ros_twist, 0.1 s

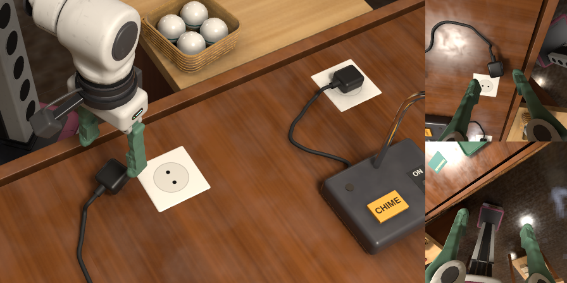R 527 35 306, 0 0 -100, 0 -100 0, 100. L 331 511 94, 2 -1 -100, -36 -93 0, 64. Camera 776 714 793, -57 -10 -81, -24 97 6

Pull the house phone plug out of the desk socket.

right_twist: {linear: {x: 0.000, y: 0.000, z: 0.000}, angular: {x: 0.00, y: 0.00, z: 0.00}}
right_gripper: {position: 0.100}
left_twist: {linear: {x: -0.007, y: 0.009, z: 0.053}, angular: {x: 0.05, y: 0.20, z: 0.01}}
left_gripper: {position: 0.064}
